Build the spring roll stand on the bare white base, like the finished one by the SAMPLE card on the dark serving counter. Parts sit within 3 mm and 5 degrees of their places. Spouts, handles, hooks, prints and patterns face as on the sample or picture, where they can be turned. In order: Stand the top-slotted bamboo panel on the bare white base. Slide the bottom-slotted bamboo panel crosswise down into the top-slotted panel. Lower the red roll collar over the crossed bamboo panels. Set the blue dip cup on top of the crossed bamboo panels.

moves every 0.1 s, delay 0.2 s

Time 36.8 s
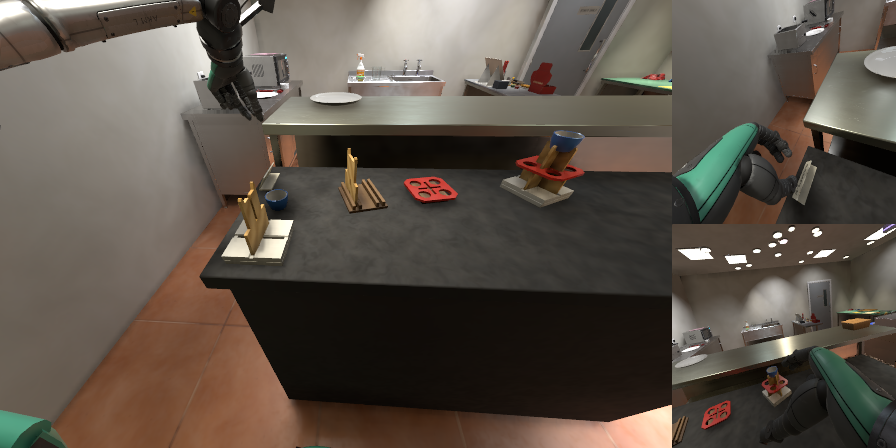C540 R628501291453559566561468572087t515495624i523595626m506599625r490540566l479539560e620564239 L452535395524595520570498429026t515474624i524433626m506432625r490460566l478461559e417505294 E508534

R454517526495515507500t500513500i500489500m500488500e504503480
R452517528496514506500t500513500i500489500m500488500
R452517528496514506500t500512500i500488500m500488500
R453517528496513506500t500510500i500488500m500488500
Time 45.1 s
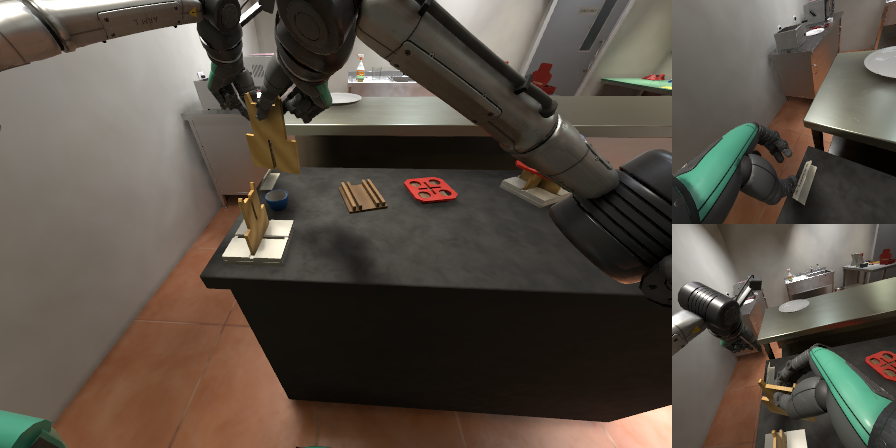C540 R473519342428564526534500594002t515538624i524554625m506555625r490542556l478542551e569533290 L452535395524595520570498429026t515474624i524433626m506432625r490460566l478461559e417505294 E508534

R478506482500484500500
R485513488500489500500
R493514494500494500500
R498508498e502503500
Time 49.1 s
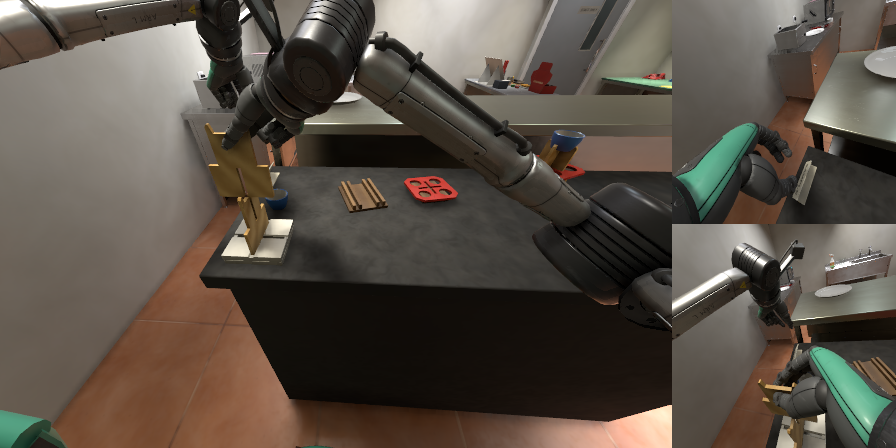C540 R464528334422562508512501599002t516538625i524554626m506555625r490543556l478542551e571542290 L452535395524595520570498429026t515474624i524433626m506432625r490460566l478461559e417505294 E508534

hold
hold
hold
Rt500510497m500497499
hold
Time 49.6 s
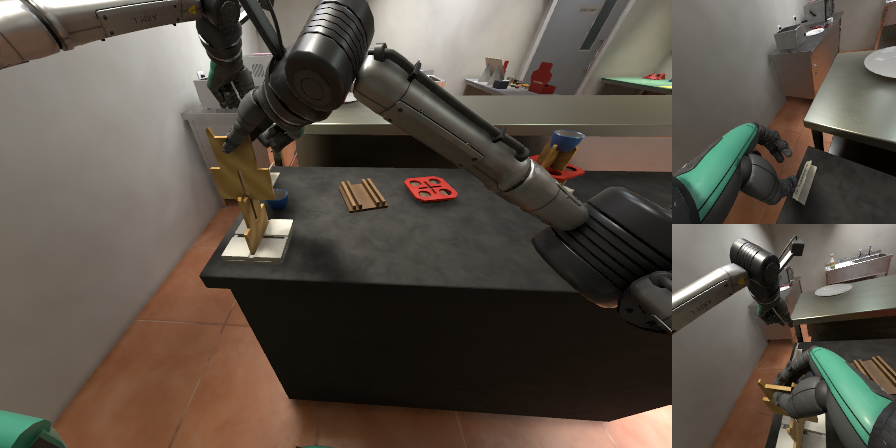C540 R464529334422562508512501599002t516538625i524554626m506555625r490543556l478542551e571542290 L452535395524595520570498429026t515474624i524433626m506432625r490460566l478461559e417505294 E508534

hold
R500508500t501512496i498493497m500496498
R500515500m499495498
R500521500499499500500
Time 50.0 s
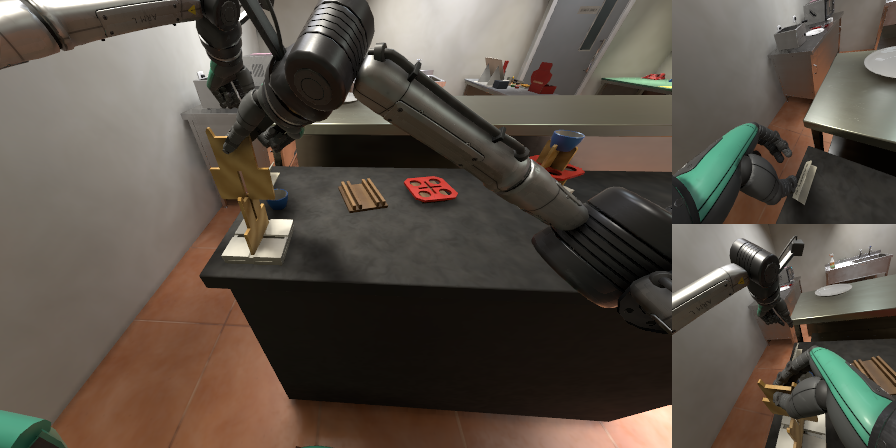C540 R464529334422562508512501599002t516538625i524554626m507555625r490543556l478542551e571542290 L452535395524595520570498429026t515474624i524433626m506432625r490460566l478461559e417505294 E508534

R500522500
R500522500500499500500m500495498
R500521500500499500500
R499520500e505509497
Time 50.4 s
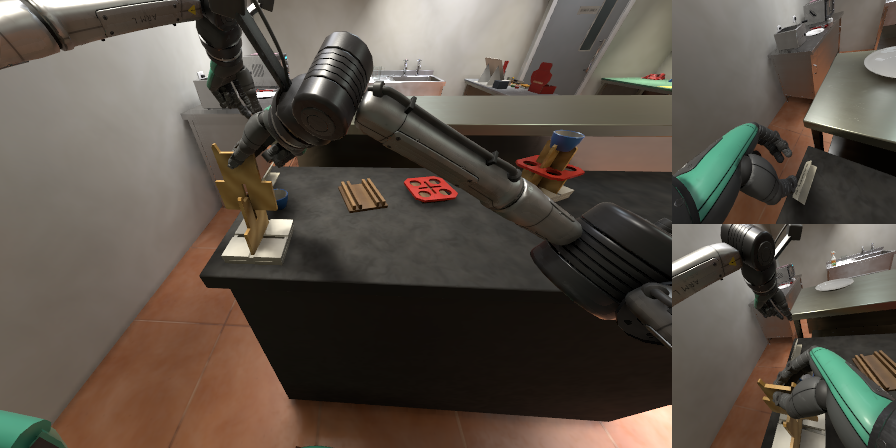C540 R464537334421561508511501599001t516538625i524554626m506555625r490543556l478542551e572547289 L452535395524595520570498429026t515474624i524433626m506432625r490460566l478461559e417505294 E508534

R500519500e505507497
R500518500
R500516500
R500512499t499512496
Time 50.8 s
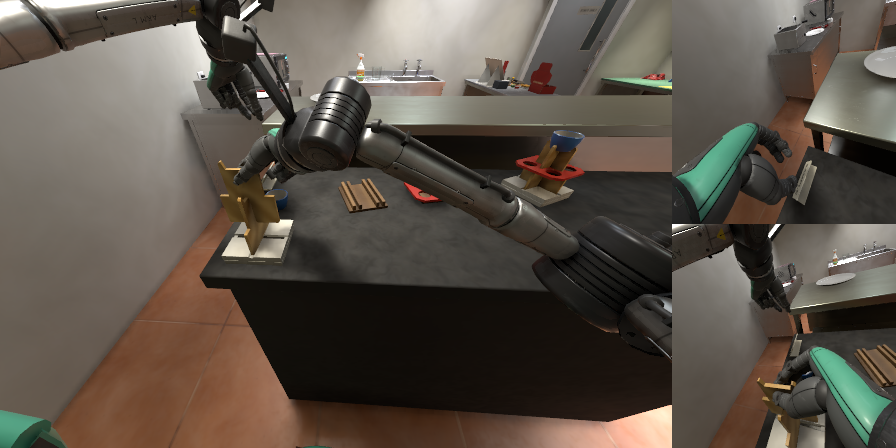C540 R464544334421561507510501600001t517538625i524554626m507555625r490543556l478542551e574551288 L452535395524595520570498429026t515474624i524433626m506432625r490460566l478461559e417505294 E508534

hold
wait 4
Rt498512496
hold
hold
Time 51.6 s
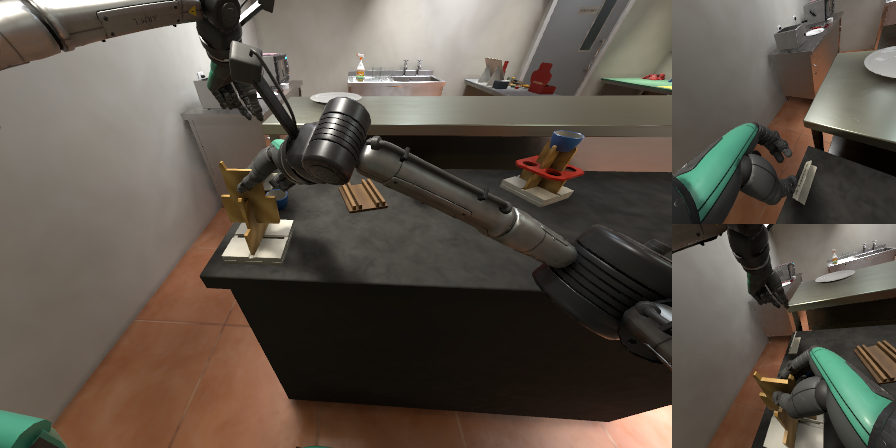C540 R464546334421561507510501599001t517538625i524554626m507555625r490543556l478542551e575552287 L452535395524595520570498429026t515474624i524433626m506432625r490460566l478461559e417505294 E508534

hold
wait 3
R499502500
Rt497511496
Rt497510497i499494498m500496498
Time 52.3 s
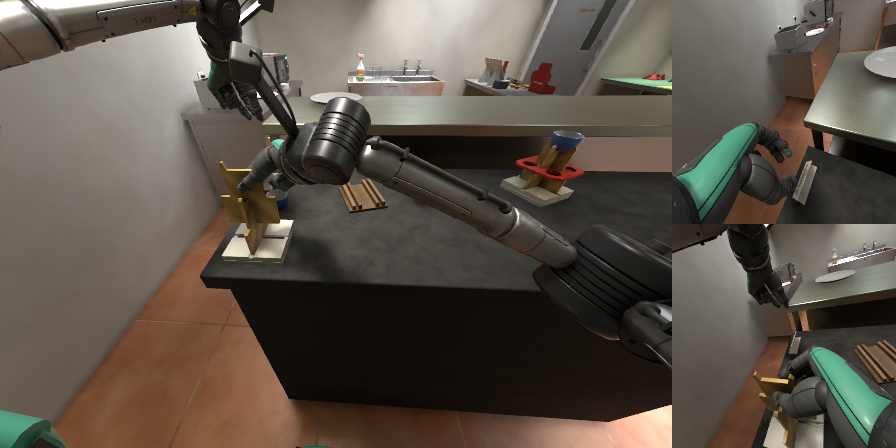C540 R464546334421561507510501599001t516538625i524554626m507555625r490543556l478542551e575552287 L452535395524595520570498429026t515474624i524433626m506432625r490460566l478461559e417505294 E508534

Rt499504499i499497499m500498499
Rt501500500i500501500m500501500
Rt501499500
Rt501498500i500502500m500502500
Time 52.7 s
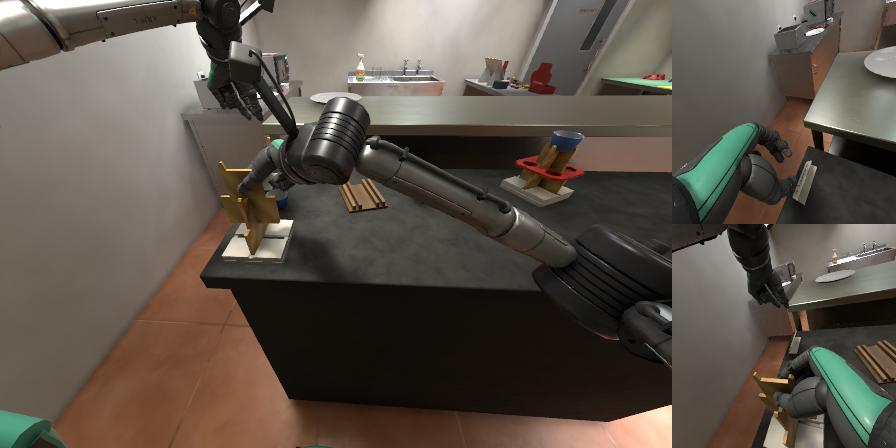C540 R464547334421561507510502599003t516537625i524555626m507555625r490543556l478542551e575552287 L452535395524595520570498429026t515474624i524433626m506432625r490460566l478461559e417505294 E508534

Rt500498500i500502500m500502500
Rt500496500i500505500m500505500
Rt499497500i500505500r500500503l500499501
Rr500499504l501498505
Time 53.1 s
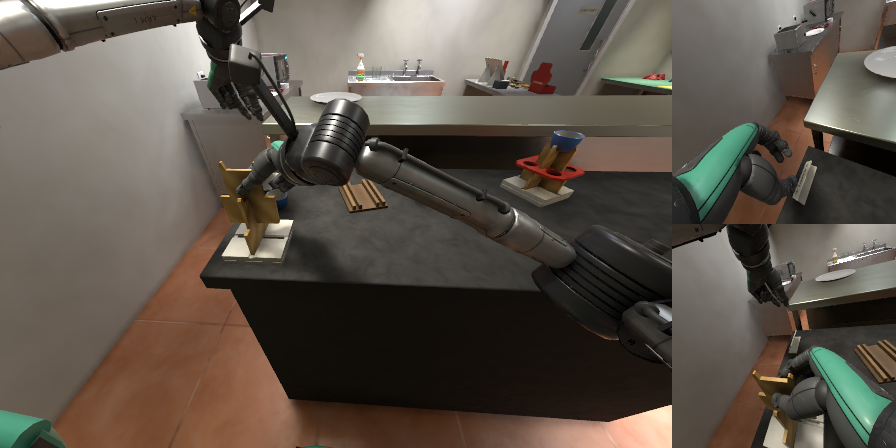C540 R464547334421561507510502599009t516534625i524558626m507558625r490543556l478542551e575552287 L452535395524595520570498429026t515474624i524433626m506432625r490460566l478461559e417505294 E508534

Rr500498507l501499504
Rl501499506
R500496500500499500500r500500503
R500491500500498499500r500500502l500499504
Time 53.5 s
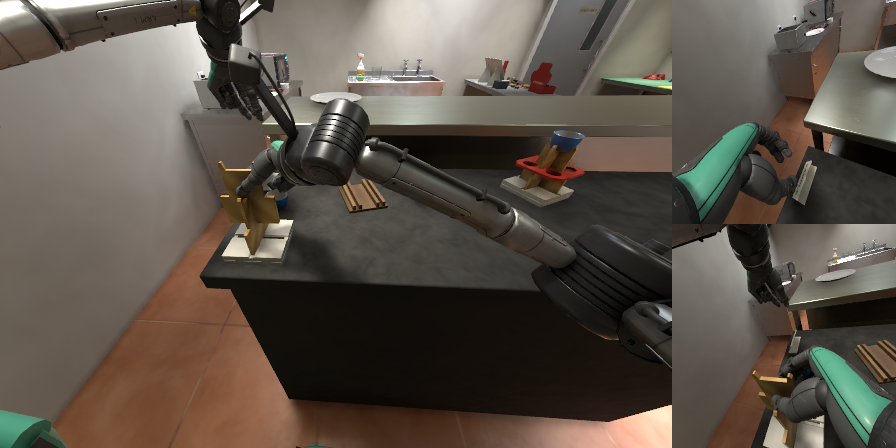C540 R464547334421561507510502599014t516533625i524561626m507561626r490541563l479540555e575552287 L452535395524595520570498429026t515474624i524433626m506432625r490460566l478461559e417505294 E508534

R501487499499497498500r500500502l500500502
R501487499499497498500
R501491499r500499501
Rr500499501
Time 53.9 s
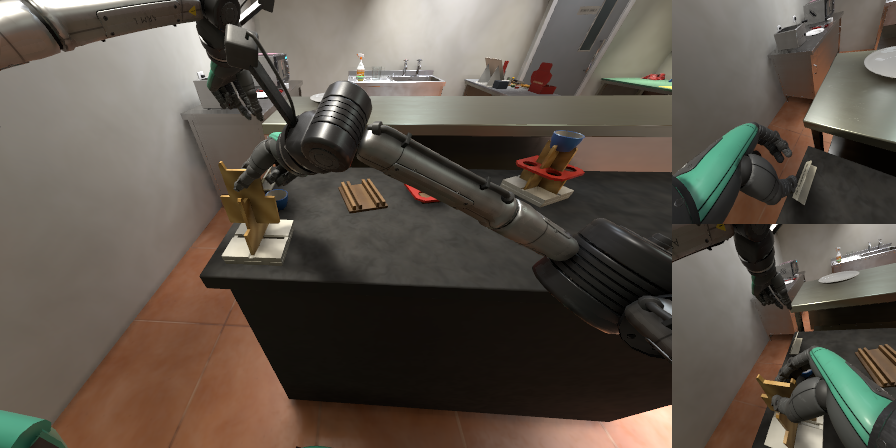C540 R464543334422563503506502600014t516533625i524561626m507561626r490541565l479539559e574550288 L452535395524595520570498429026t515474624i524433626m506432625r490460566l478461559e417505294 E508534

hold
R500500500t499503500i500497500m500498500
Rt499507500i500494500m500494500
Ri500494500
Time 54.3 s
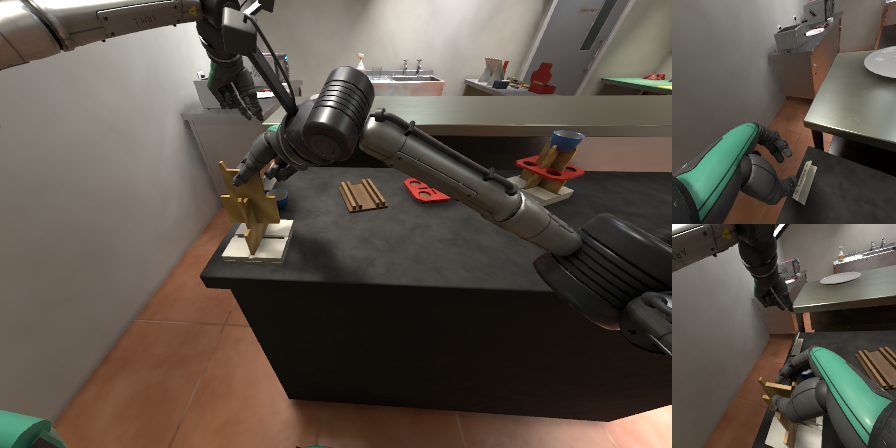C540 R464542334422563503506502600014t516533625i524561626m507561626r490540566l479539559e574549288 L452535395524595520570498429026t515474624i524433626m506432625r490460566l478461559e417505294 E508534

Rt500507500i500493500m499494500
Rt500503499i500496499m499499499
R499502500t501510497i499496498m499496498r500500499
R499506500501500499500t502517493i498493496m500493496r500500497l500500497
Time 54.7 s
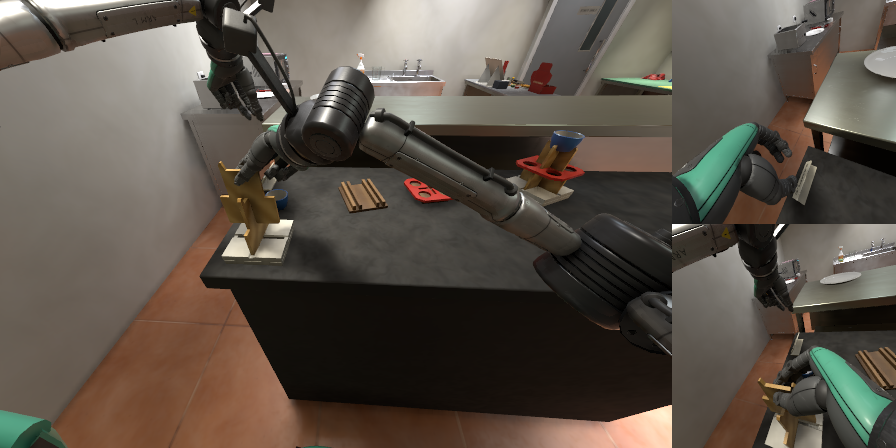C540 R464542334422563503506502600003t515538626i524555627m506556626r490540566l479539559e574549288 L452535395524595520570498429026t515474624i524433626m506432625r490460566l478461559e417505294 E508534

R499508499501501499500t502522491i497490496m500490495l501500497
R499510499i497489496r500500497
R499511500r500500497l501501498
R500512500r500500497l500500498
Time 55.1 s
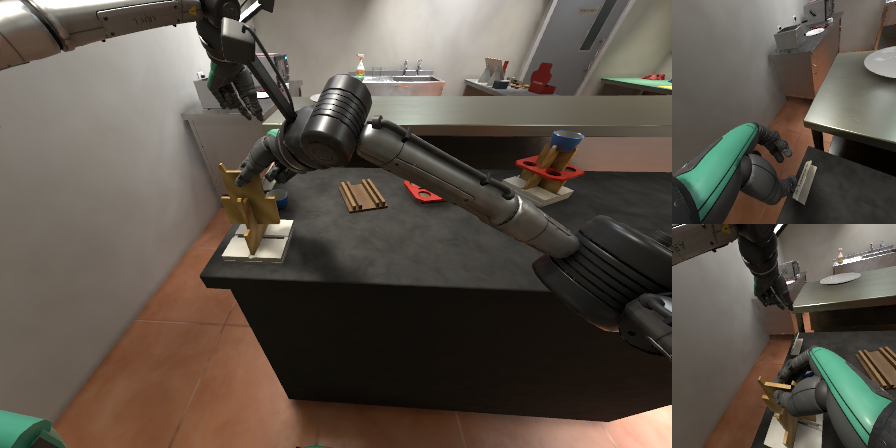C540 R464544334423563505507501600001t516540624i524556626m507556625r490540563l479539557e574550288 L452535395524595520570498429026t515474624i524433626m506432625r490460566l478461559e417505294 E508534

R500510500r500500497l500500498
Rr500500497l500500498
hold
Rr500501498l500501498
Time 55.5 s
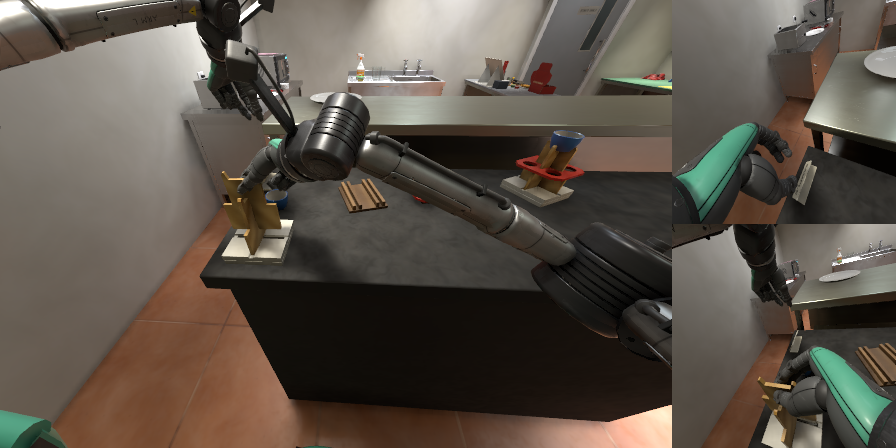C540 R464547334423563505507501600001t516540624i523556626m507556625r490540560l479540554e574552287 L452535395524595520570498429026t515474624i524433626m506432625r490460566l478461559e417505294 E508534

hold
hold
Rt500520492r499501499l500501499
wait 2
Rt500512496i499494498m499494498
Rt500502500i500499500m500499500
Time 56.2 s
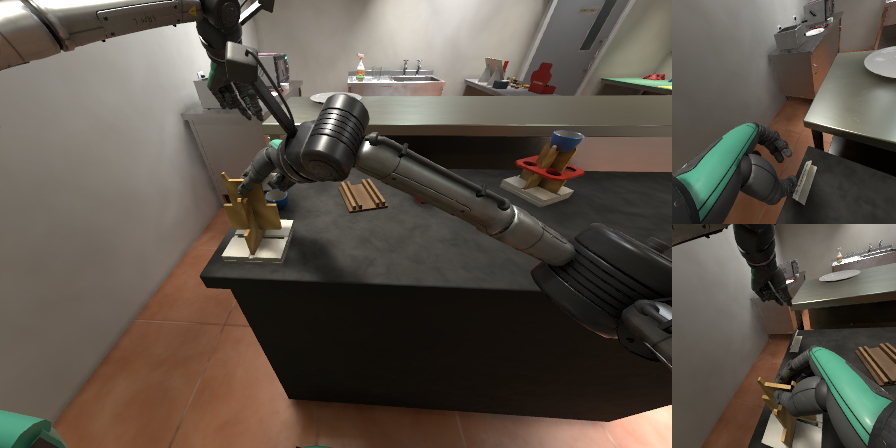C540 R464547334423564505507501600001t515540624i523556626m507556625r490542557l478541552e574552287 L452535395524595520570498429026t515474624i524433626m506432625r490460566l478461559e417505294 E508534

Rt500499500i500501500m500501500
Rt500499500i500501500m500501500
Rt500498499i500502499m500502499
Ri500503500m500502500
Rt500494500i500505500m500505500r500500502l500499501
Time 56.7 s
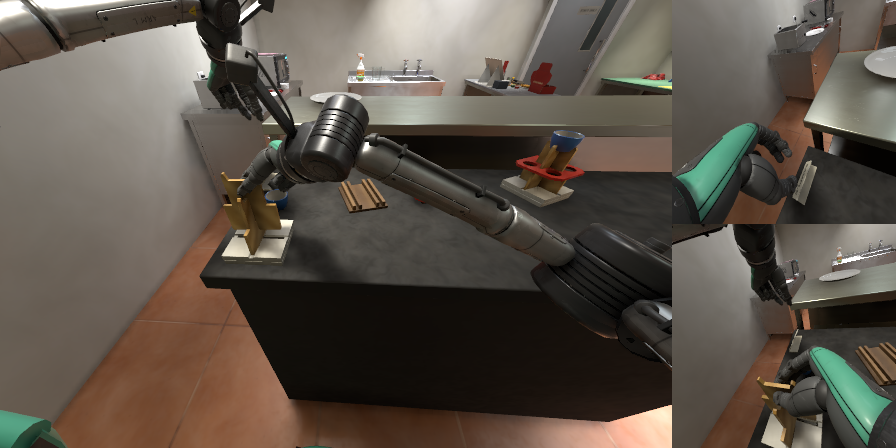C540 R464547334423564504507502600005t516538625i524557626m507558626r490542557l478541552e574552287 L452535395524595520570498429026t515474624i524433626m506432625r490460566l478461559e417505294 E508534

Ri500503500m499504500l501497503
Rt500496500m499502500r500499506l501498505
Rm499500500r500499504l500500504
R502499500l500500503
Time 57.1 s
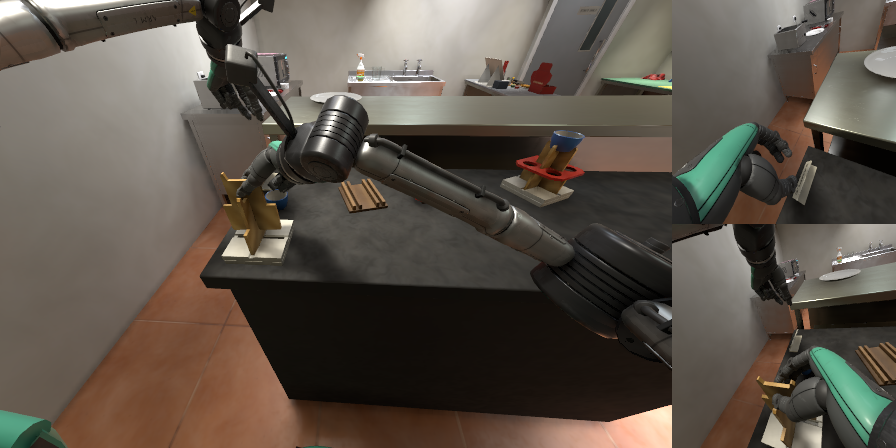C540 R464547334423564504507501600013t515533625i524561626m507562625r490541558l478540553e574552287 L452535395524595520570498429026t515474624i524433626m506432625r490460566l478461559e417505294 E508534

R506498500501499499500r500500502
R510497500r500500502l500500502
R511497499501498499500r500500502e511495498
R510498499r500500502l501500502
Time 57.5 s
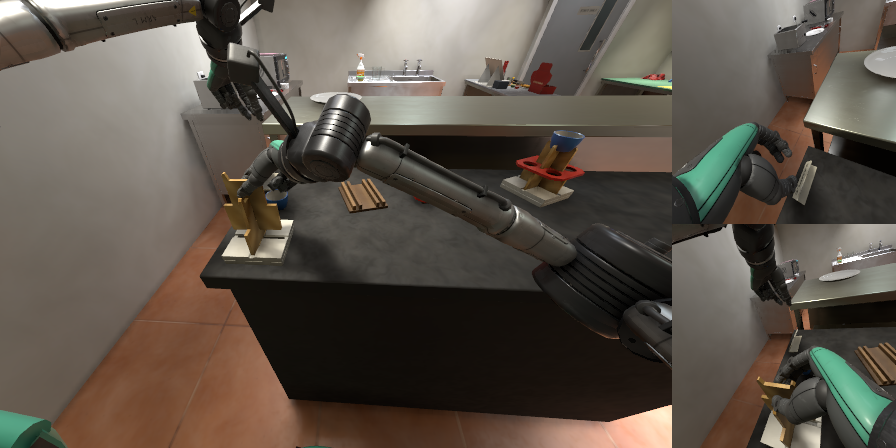C540 R465547334423564504507501600014t516532624i524561626m506562625r490540563l478539557e575552287 L452535395524595520570498429026t515474624i524433626m506432625r490460566l478461559e417505294 E508534

R505499499500499499500r500500502l501500501
R502499500
hold
Rt499504500i500495500m500495500
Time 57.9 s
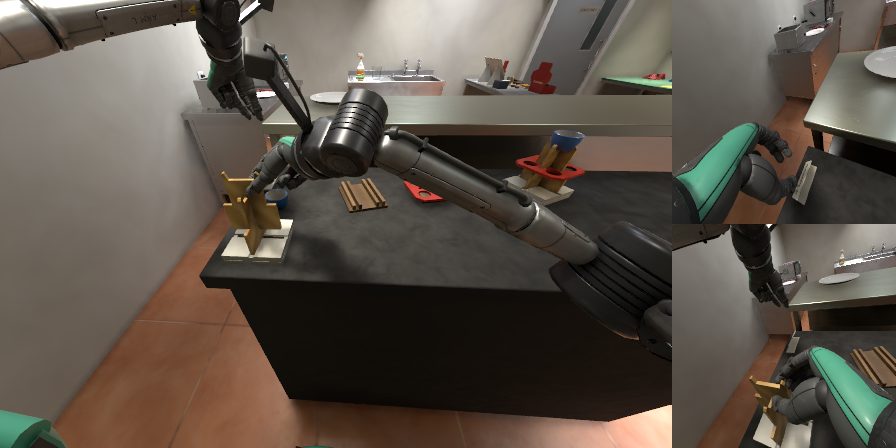C540 R468546333424565504505500600014t516532624i524561626m506562625r490540566l479539559e578550286 L452535395524595520570498429026t515474624i524433626m506432625r490460566l478461559e417505294 E508534

Rt499505500
Ri500494500m500495500
Rt500505500i500494500m500495500
Rt500504500i500494500m500495500
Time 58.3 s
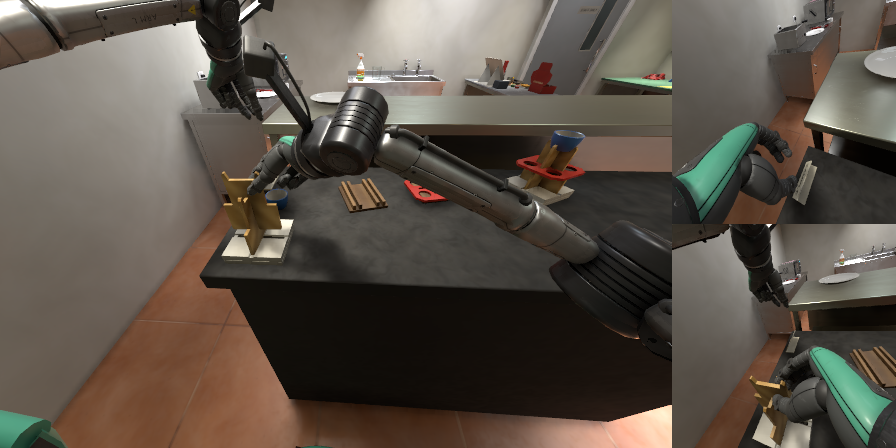C540 R468546334424565503505500600008t515535624i524558626m506558626r490540566l479539559e578550286 L452535395524595520570498429026t515474624i524433626m506432625r490460566l478461559e417505294 E508534

Rt500502499i500497499m500499499
Rt501510496i498494497m500496497r500500499l500500499
Rt502518493i497492496m499493496r500500497l500500497
R500502500t503522491i497490495m499491495
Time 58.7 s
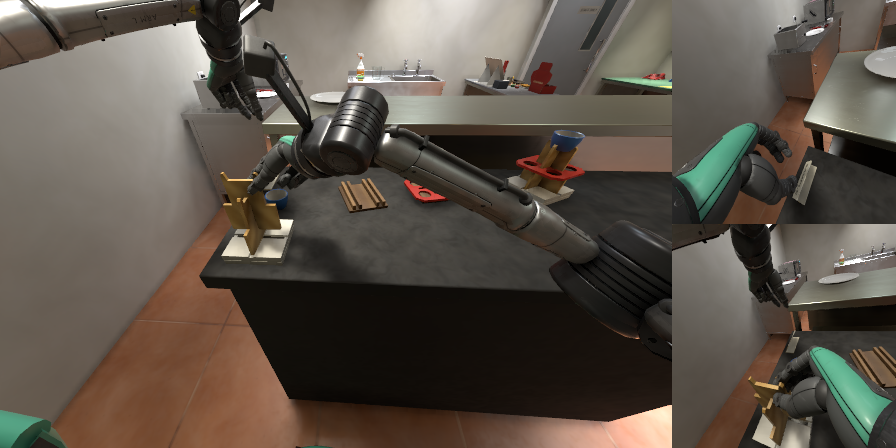C540 R468546334424565504505500600003t515536625i524554626m506555626r490540566l479539559e578550286 L452535395524595520570498429026t515474624i524433626m506432625r490460566l478461559e417505294 E508534

R500506500r500500497l501501497
R500511499500501501500i498489496r500500497l501501498
R500514499m500491496l501501498
R500513500499501501500r500500497l500500498
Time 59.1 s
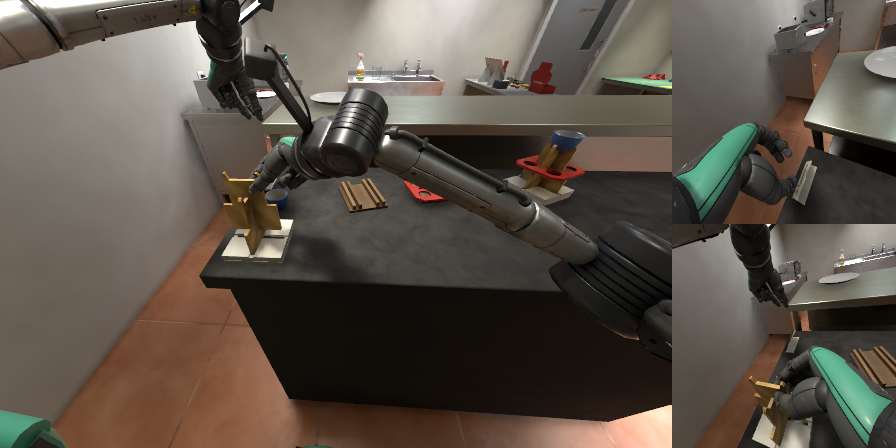C540 R468547334424565504505500600001t515539624i523554625m506554625r490540563l479540556e579551286 L452535395524595520570498429026t515474624i524433626m506432625r490460566l478461559e417505294 E508534

R500508500499501500500
Rt502519492r500501497l500500498
R499502499
hold
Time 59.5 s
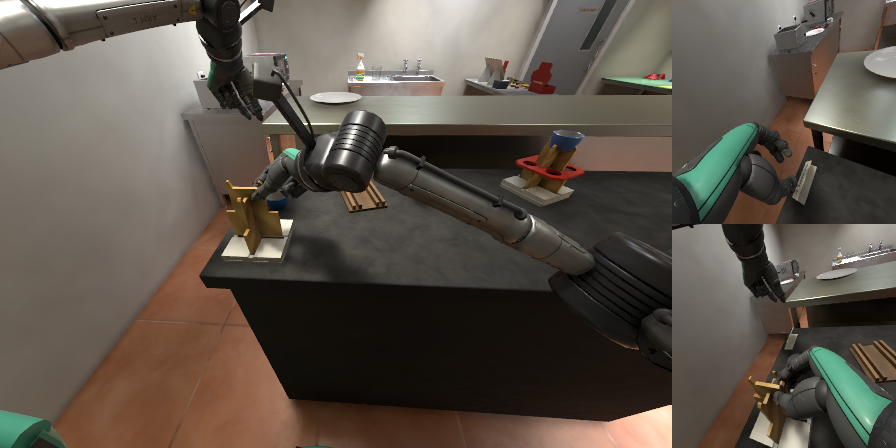C540 R469551334423564505507501600001t515539624i524554626m507555625r490540559l479540554e579554285 L452535395524595520570498429026t515474624i524433626m506432625r490460566l478461559e417505294 E508534

Rr500501498l500501498
hold
hold
Rr499501499l500501500
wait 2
R499502500500501499500
R498503500
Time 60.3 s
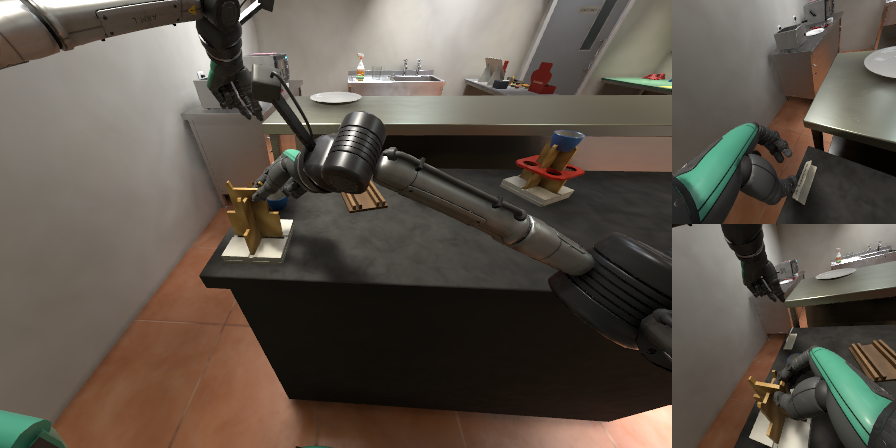C540 R469551334423564505507501600001t515539624i524554626m507555625r490542556l478542551e579554285 L452535395524595520570498429026t515474624i524433626m506432625r490460566l478461559e417505294 E508534

R498506500500501499500
R499509500
R499511500
R499512500
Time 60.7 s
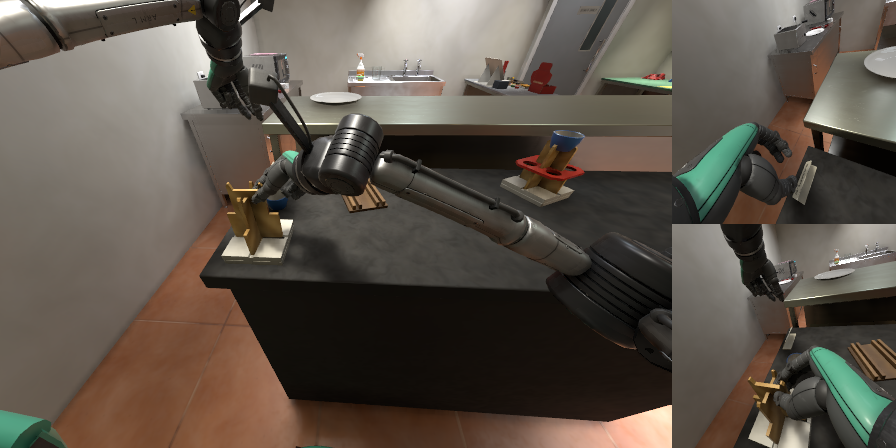C540 R468552334424565506508500600001t515539624i524554626m507555625r489543556l478542551e579554285 L452535395524595520570498429026t515474624i524433626m506432625r490460566l478461559e417505294 E508534

R498511500499500499500
hold
R498503500
hold
